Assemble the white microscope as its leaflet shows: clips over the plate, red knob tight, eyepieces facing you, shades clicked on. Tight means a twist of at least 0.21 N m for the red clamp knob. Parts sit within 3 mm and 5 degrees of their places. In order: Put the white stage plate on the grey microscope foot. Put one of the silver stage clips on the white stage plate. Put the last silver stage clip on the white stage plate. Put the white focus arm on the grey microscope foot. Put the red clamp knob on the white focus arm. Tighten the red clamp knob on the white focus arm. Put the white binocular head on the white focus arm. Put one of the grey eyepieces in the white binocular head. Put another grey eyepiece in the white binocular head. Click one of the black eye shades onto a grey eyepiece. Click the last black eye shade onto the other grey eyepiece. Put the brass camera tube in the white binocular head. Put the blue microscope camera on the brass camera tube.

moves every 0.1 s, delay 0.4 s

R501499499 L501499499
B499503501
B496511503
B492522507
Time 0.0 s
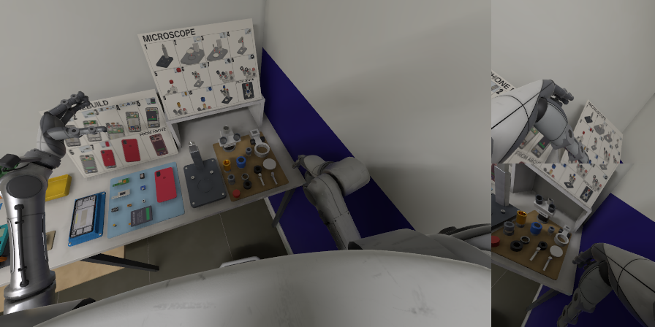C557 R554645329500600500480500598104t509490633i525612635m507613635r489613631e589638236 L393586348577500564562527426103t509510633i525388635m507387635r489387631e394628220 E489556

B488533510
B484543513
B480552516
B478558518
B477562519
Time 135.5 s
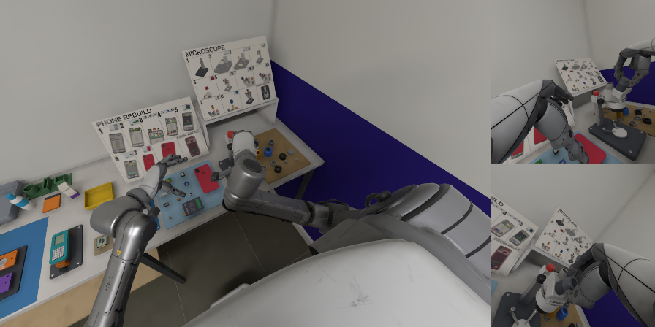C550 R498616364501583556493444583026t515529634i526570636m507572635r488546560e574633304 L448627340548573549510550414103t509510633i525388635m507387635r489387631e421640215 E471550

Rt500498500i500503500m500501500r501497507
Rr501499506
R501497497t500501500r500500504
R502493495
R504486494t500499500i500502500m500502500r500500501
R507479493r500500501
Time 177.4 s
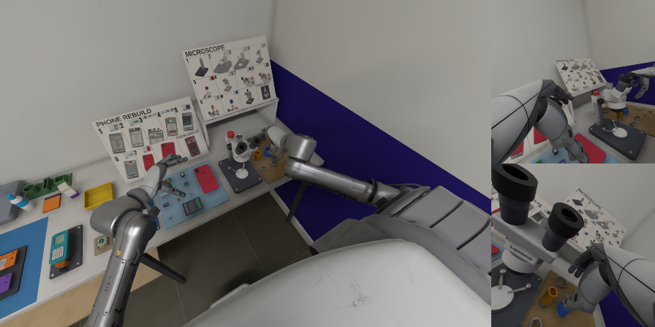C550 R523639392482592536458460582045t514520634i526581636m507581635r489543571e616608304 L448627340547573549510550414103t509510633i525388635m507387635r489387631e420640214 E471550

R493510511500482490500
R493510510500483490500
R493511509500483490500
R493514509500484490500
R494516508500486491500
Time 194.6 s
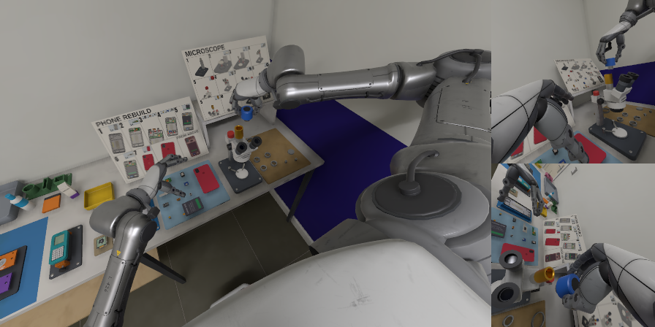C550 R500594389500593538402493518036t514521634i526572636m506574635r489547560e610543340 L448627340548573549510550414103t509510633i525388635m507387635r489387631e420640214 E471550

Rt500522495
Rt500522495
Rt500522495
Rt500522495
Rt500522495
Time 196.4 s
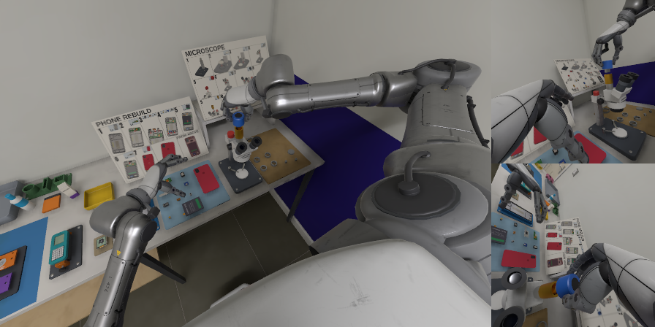C550 R495597384500593538402493518036t514521634i526572636m506574635r489547560e605548343 L448627340548573549510550414103t509510633i525388635m507387635r489387631e420640214 E471550

R500504498t499522495
R500503498t499522495
R500503498t499522495
R500504498t499522495
R500504498t499522495
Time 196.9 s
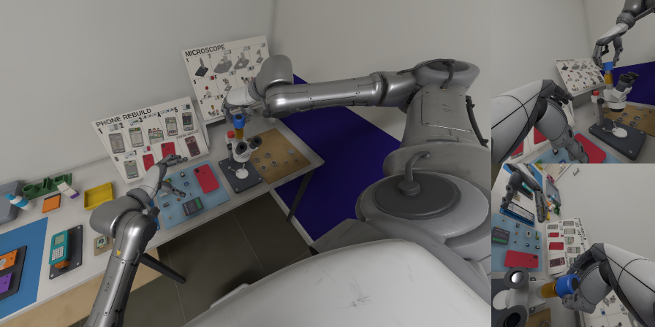C550 R495599385501594535402494518036t514521634i526572636m507574635r489547560e605548344 L448627340547573549510550414103t509510633i525388635m507387635r489387631e420640214 E471550

R500504499t499522495
R499504499t499522495
R499504498t499522495
Rt499522495m500491497
R500500498t498522495
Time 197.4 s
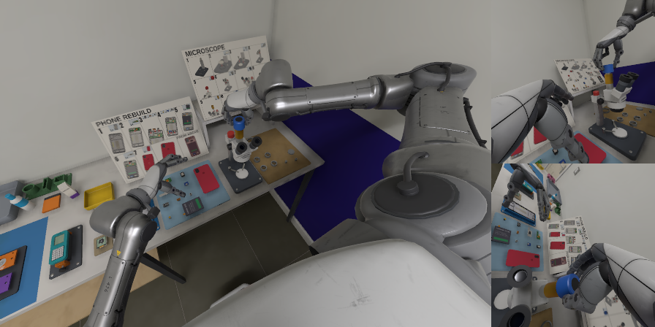C550 R495602384501594535402494518036t514521634i526572636m506574635r489547560e605550344 L448627340548573549510550414103t509510633i525388635m507387635r489387631e420640214 E471550

Rt498522495
Rt498522495
Rt498522495
Rt499511498i499494499m500495499
Rt500500501i500499500m500499500
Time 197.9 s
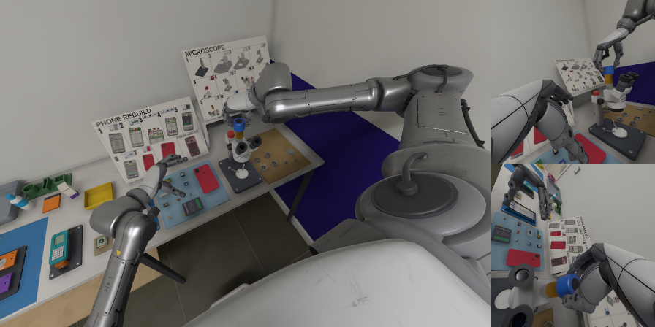C550 R495604384501594535402494518036t514521634i526572636m507574635r489547560e605551344 L448627340548573549510550414103t509510633i525388635m507387635r489387631e420640214 E471550

Rt500499500i500501500m500501500
hold
Rt500500499i500501500m500501500
Rt500499500i500501500m500501500
Rt499496500i500505500m500505500
Rt499494500i499513499m500511499r500498505
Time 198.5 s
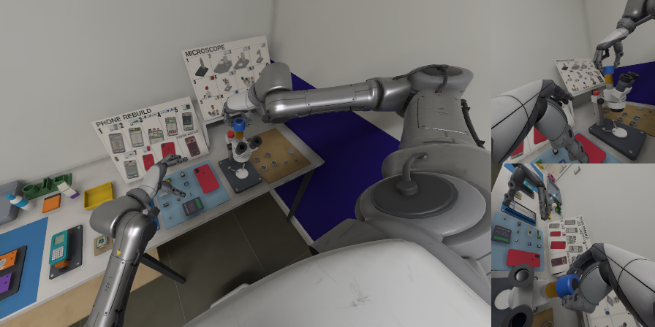C550 R495603385501594535402494518039t513519635i526573636m507575636r489547560e605551344 L448627340548573549510550414103t509510633i525388635m507387635r489387631e421640214 E471550

Rt499496500i499510499m500509499
Rt500499500m500505500r500499506
Rt500502500r500499506
R499496498t500503500i500499500m500499500r500499505
R499492498m500499500r500499504
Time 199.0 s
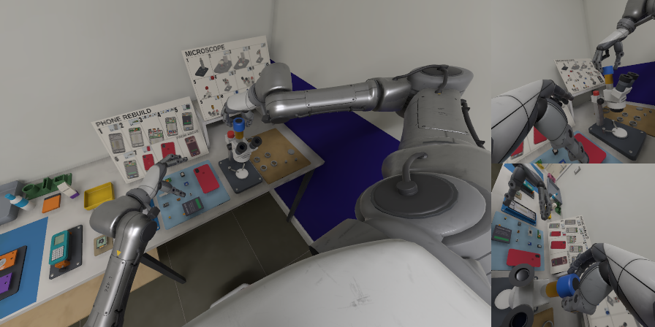C550 R495604384501594535402494518049t513515634i526580636m507581635r489546561e605551344 L448627340548573549510550414103t509510633i525388635m507387635r489387631e420640214 E471550

R500485498t499497500i500504500m500504500
R500478498t499493500i500508500m500508500
R497473494t499492500e498483502
R493472485t499495500
R488473477
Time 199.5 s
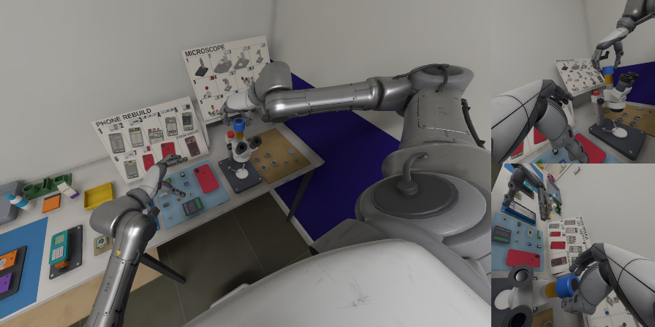C550 R495602384501594535402494518053t513516634i525585635m507585635r489544570e605551344 L448627340548573549510550414103t509510633i525388635m507387635r489387631e420640214 E471550

R485474471
R485479470
R487487474
R490492482
R494496489
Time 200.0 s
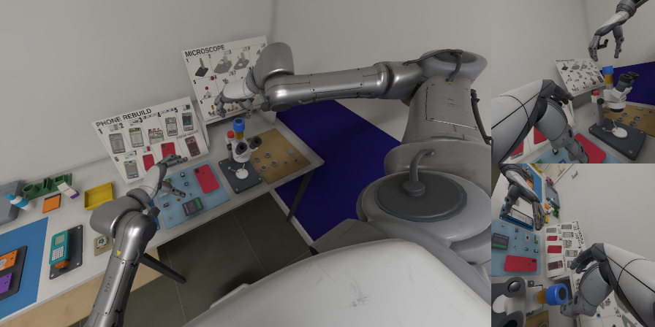C550 R492590380501594535402494518069t512508634i525593635m507593635r489544571e604544344 L448627340547573549510550414103t509510633i525388635m507387635r489387631e420640214 E471550

R497498493
hold
hold
hold
hold
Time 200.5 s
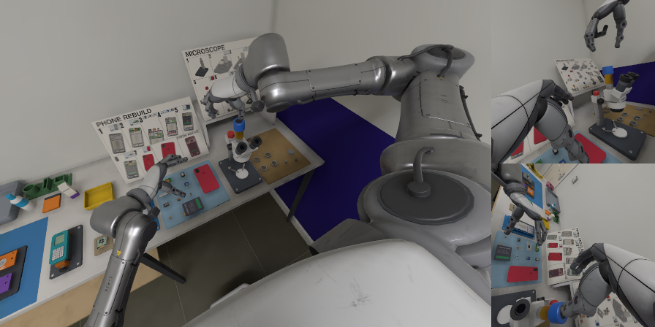C550 R487584369501594535402494518069t512508634i525593635m507593635r489544571e600543347 L448627340548573549510550414103t509510633i525388635m507387635r489387631e421640214 E471550

hold
hold
hold
hold
hold
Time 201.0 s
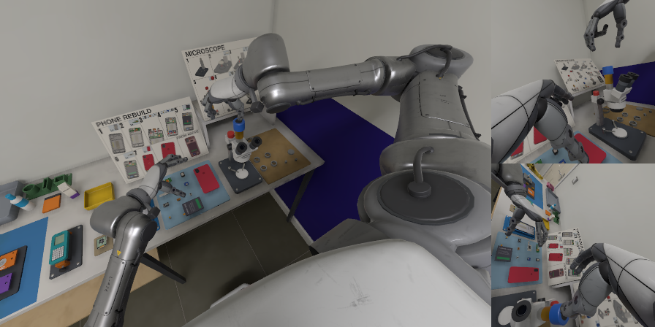C550 R487584368501594535402494518069t512508634i525593635m507593635r489544571e599543347 L448627340548573549510550414103t509510633i525388635m507387635r489387631e421640214 E471550

hold
hold
hold
hold
hold
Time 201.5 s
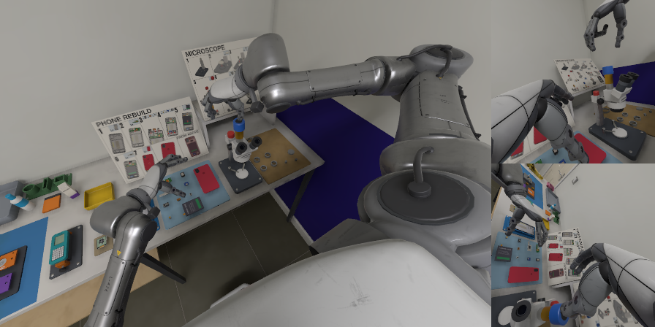C550 R487584368501594535402494518069t512508634i525593635m507593635r489544571e599543347 L448627340548573549510550414103t509510633i525388635m507387635r489387631e421640214 E471550

done
